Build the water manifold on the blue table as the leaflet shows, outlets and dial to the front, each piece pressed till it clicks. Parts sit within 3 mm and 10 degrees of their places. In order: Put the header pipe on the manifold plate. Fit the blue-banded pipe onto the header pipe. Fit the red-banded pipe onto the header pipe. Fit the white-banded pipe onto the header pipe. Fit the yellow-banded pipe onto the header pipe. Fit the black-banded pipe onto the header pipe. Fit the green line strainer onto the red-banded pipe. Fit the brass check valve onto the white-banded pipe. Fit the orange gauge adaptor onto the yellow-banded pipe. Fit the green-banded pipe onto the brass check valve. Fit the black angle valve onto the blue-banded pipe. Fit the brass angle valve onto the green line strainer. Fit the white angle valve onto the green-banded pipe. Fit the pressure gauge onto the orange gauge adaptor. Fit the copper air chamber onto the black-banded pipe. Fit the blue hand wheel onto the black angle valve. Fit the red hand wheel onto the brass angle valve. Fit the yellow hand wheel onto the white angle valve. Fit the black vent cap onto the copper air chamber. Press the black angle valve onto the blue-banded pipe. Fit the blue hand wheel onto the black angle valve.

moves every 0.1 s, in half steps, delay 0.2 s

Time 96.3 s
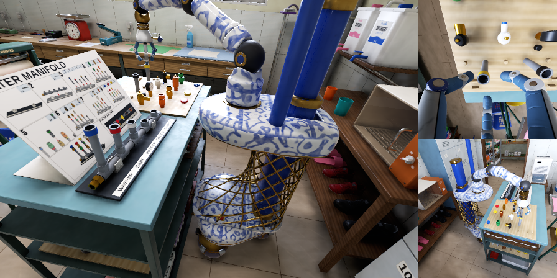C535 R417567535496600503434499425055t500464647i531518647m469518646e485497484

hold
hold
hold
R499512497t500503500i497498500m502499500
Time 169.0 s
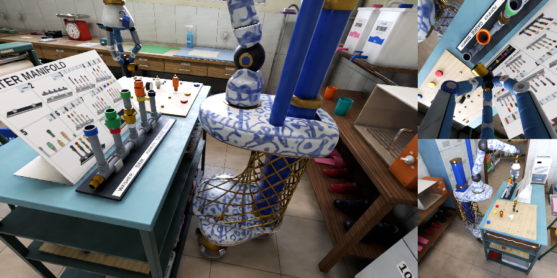C535 R433539416500600501400500493016t500483646i515509647m487508646e509458439

R499486391
R502488390
R503490388
R504492391
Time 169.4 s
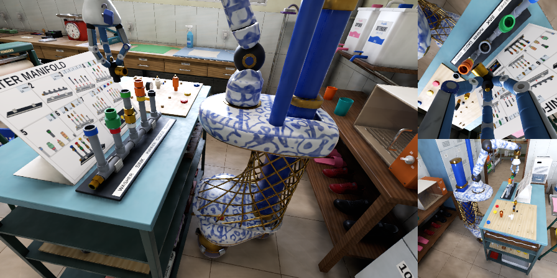C535 R433535391500600501400500493016t500483646i515509647m487508646e503460433

R503494393498502499500
R504496391e459534449
R505502393e461538443
R505506400499500502500e469540440
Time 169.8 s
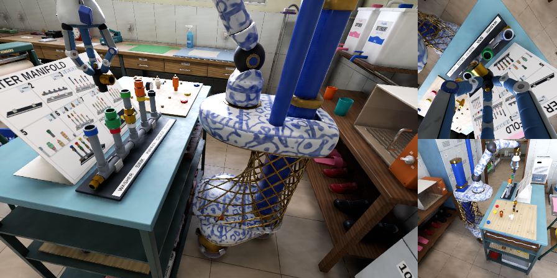C535 R433534367501600501400501494016t500483646i515509647m487508646e494466423

R503516416
R502524437
R500528464t501518491m527488480
R502526484
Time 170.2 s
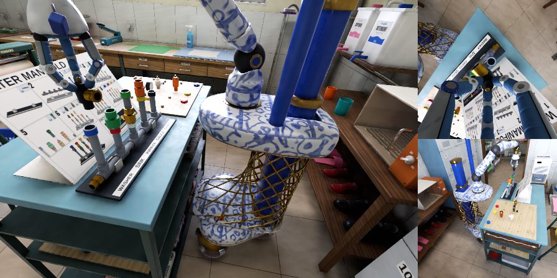C535 R434537347500600501400501495016t500483646i515509647m487508646e487474410

R501516496
hold
R499498502
hold
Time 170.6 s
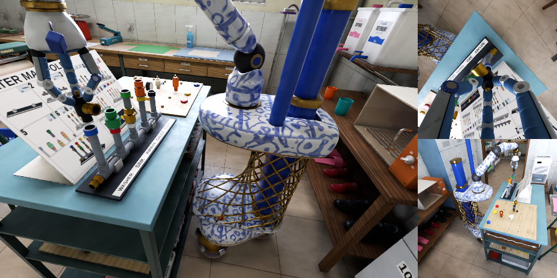C535 R434541344500600501400500495016t500483646i515509647m487508646e485477406

hold
R499508502497488501500
R499518504495478502500
R499520504495484502500
R499520502
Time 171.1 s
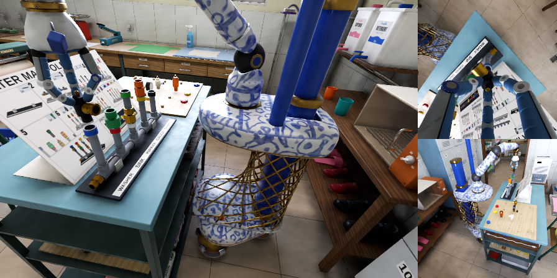C535 R434542344500600500400500491016t500483646i515509647m487508646e485477407

R500518500
R499514502
R499508502
hold
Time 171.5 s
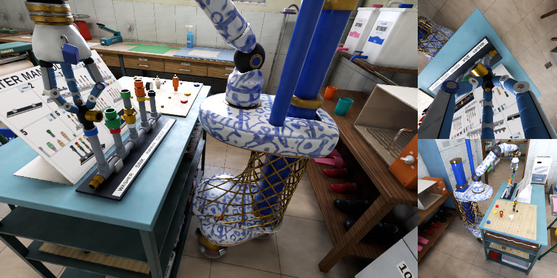C535 R434546344499600497401498484016t500483646i515509647m487508646e485476409

hold
R499512502
R499520502t501517491
R499526502
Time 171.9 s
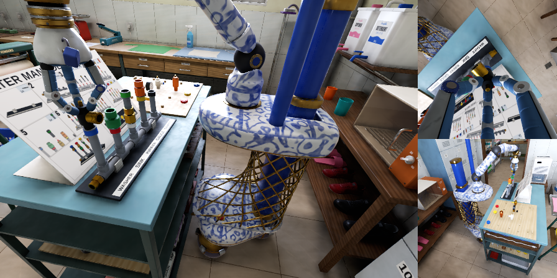C535 R434547344499600497401498484016t500483646i515509647m487508646e485477409

R499526502
R500530500t500518491i473483481m524484482
R502532501
R500528500
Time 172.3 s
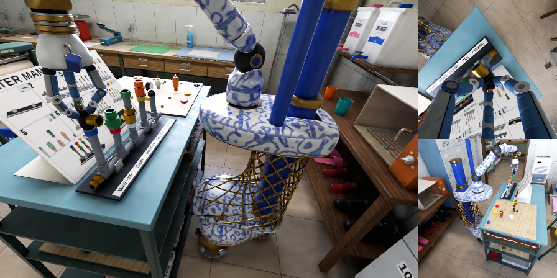C535 R434550344499600497401498484016t500485644i515511647m488509646e484477409

hold
hold
R497514501
R497504501
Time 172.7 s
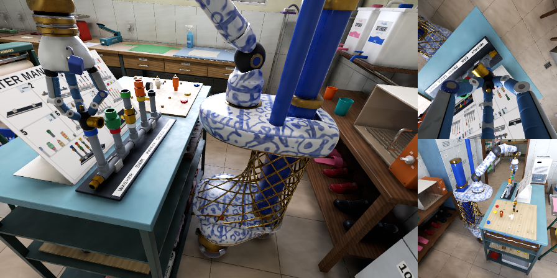C535 R434550344498600496401497484016t500485644i515510647m488509646e485477409

R498496499
R500492500
R500490500
hold
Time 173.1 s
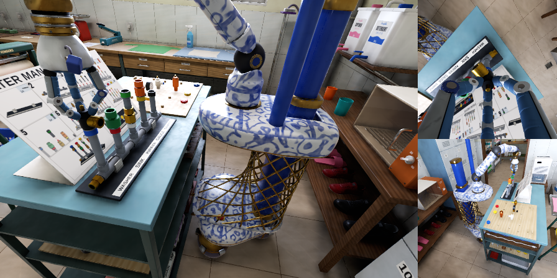C535 R434550344499600497401498484016t500484645i515510647m487508646e485477409

Rt500520489m524486482
hold
R501494503t500515492i479488487m519489488
R501496503t500505498i493496497m507496497
Rt500499500i501500500m499500500
Rt500498500i501500500m499500500
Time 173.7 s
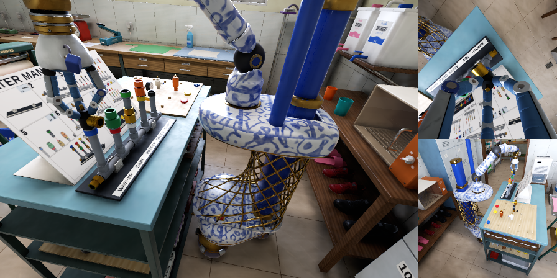C535 R434549344499600497401498484017t500483646i515509647m487508646e485477409

R499492502t500498500i502501500m498501500
R499470502t500498500m497501500
R498452510t500495500i505503499m493504500
R494454538t500489500i509505499m489506500
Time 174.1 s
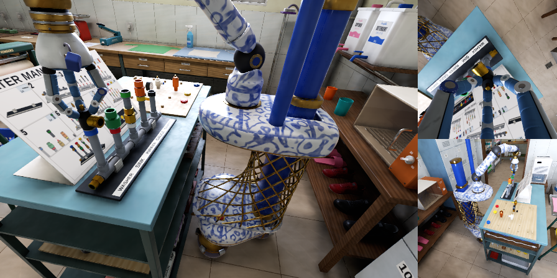C535 R434548344499600497401498484021t500481646i517511648m486508647e485476409

R487468570500502500500t500488500i511506499m488507500
R483488594
R485506605501502498500i504502500e515474563
R486516608e516478561
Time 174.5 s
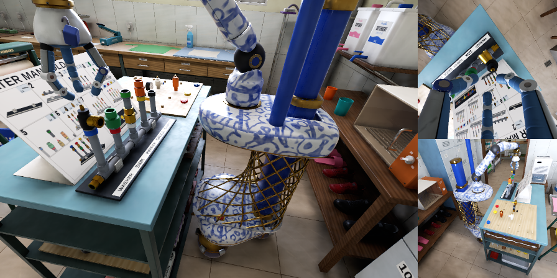C535 R432540352498600497401498485041t500471646i525515647m476514647e488472414

R486520608503502499500e518480556
R488520604503504499500
R488522604
R488526604
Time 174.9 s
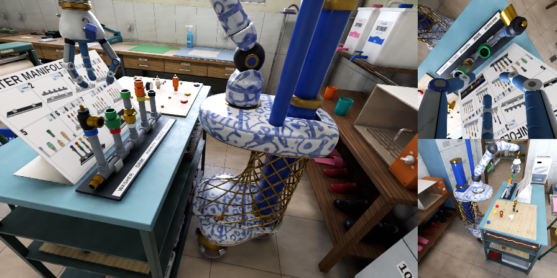C535 R429542375499600498401499486050t500467646i529517647m472517647e492467427

R489526605503502499500
R492530604503504499500
R497532601
R499536602500502500500
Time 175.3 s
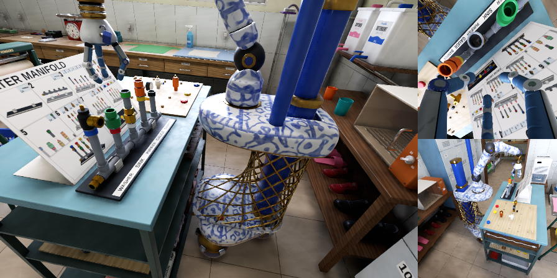C535 R427548398499600498401499488050t500467646i529517647m472517647e496464436

R502540601500502500500
R504544599502504501500
R507544596
R507544596503502499500e500508540
